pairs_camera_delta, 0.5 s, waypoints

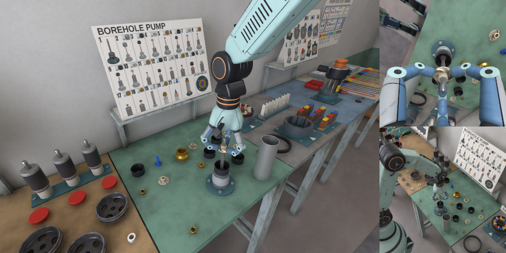R 105 69 568, 3 84 54, -58 -42 70, 33, tips 0 -25 132, 22 12 132, -21 12 132. Base. Camera 1336, -3 -84 -55

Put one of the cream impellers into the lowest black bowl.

position x=+1 y=+40 z=+25 rotation rx=+0.0 ry=-0.3 rz=+0.4 grip=-15 thumb thumb_x=+0 thumb_y=+4 thumb_z=-2 index index_x=-6 index_y=-3 index_z=-3 middle middle_x=+6 middle_y=-3 middle_z=-4 | base forward=+0 left=+0 turn_left=+0.0
